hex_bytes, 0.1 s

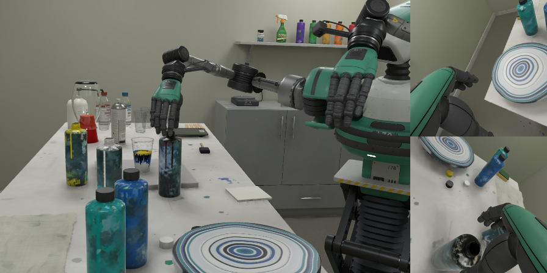R -86 230 1210, 0 100 1, -14 1 -99, 88, tips 15 -4 124, 21 98 125, 4 100 125, -12 100 122, -28 101 104. L 270 125 836, 0 100 0, 53 0 85, 96, tips 15 12 123, 21 -106 124, 4 -106 125, -13 -107 122, -28 -104 102. Camera 433, 1 20 98, 100 -3 0

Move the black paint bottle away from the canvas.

7FE7F58BD8008008002BA8017B27E97FF7FC7F38007DC80080080C8007FF82D7DE800800800800800800000800800800800800800800800800800800800800800800
